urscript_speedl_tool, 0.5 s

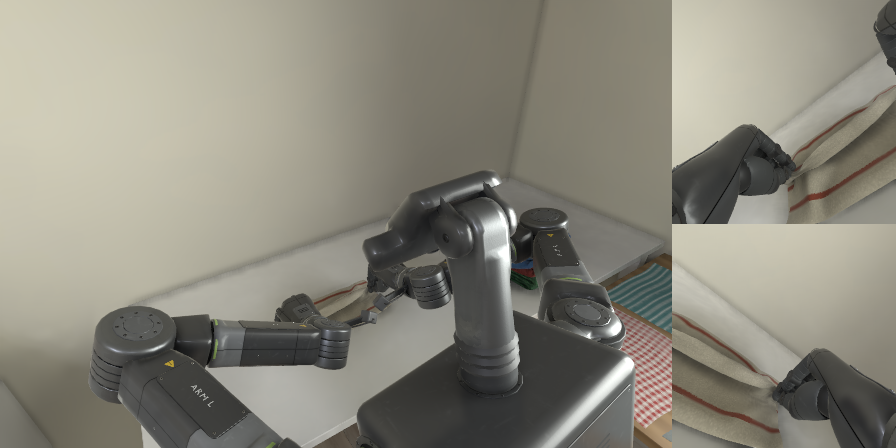R 64 637 742, -22 89 39, -43 -45 78, 0, tips 12 49 122, 21 47 124, 2 53 126, -13 47 121, -27 49 110. L -113 636 631, -24 87 42, 42 48 -77, 0, tips 14 -49 123, 23 -54 127, 4 -45 122, -12 -47 121, -28 -49 109. Base. Camera 675, -2 51 86, 100 5 0

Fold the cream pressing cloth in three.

speedl(in_tool([0.000, -0.013, 0.009, -0.04, 0.00, 0.00]), a=5) # right
rq_move(254) # right
set_thumb([0.000, 0.000, 0.000]) # right
set_index([0.000, 0.000, 0.000]) # right
set_middle([0.000, 0.000, 0.000]) # right
set_ring([0.000, 0.000, 0.000]) # right
set_little([0.000, 0.000, 0.000]) # right
speedl(in_tool([0.001, 0.015, 0.009, 0.02, 0.00, 0.00]), a=5) # left
rq_move(255) # left
set_thumb([0.000, 0.000, 0.000]) # left
set_index([0.000, 0.000, 0.000]) # left
set_middle([0.000, 0.000, 0.000]) # left
set_ring([0.000, 0.000, 0.000]) # left
set_little([0.000, 0.000, 0.000]) # left
set_base([0.000, 0.000, 0.000])
